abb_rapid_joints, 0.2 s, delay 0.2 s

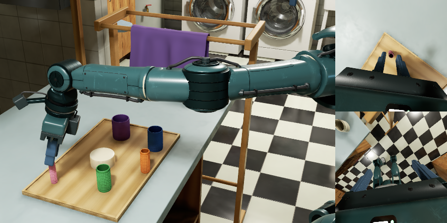R joints 140 38 -109 101 -50 97 -121, 386 -157 326, 0 0 -100, 0 -100 0, 110. L joints 103 74 -113 51 -88 71 -154, 452 706 86, 18 20 -96, 76 -65 0, 28. Torso joints 368. Base. Camera -340 1045 633, 67 -58 -47, -66 -75 0
T_ROB_R: MoveAbsJ [140.0,37.6,-108.8,100.9,-49.8,96.7,-121.0], vmax, fine, tool0;
T_ROB_R: g_MoveTo 110.0;
T_ROB_L: MoveAbsJ [103.5,74.3,-112.6,50.9,-87.8,70.7,-153.9], vmax, fine, tool0;
T_ROB_L: g_MoveTo 28.3;
Set_torso [368.4];
Set_base [0.0,0.0,0.0];

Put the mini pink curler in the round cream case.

T_ROB_L: MoveAbsJ [100.3,73.2,-112.6,48.9,-85.8,68.0,-154.8], vmax, fine, tool0;
T_ROB_L: g_MoveTo 28.1;
Set_base [0.0,-0.2,0.0];
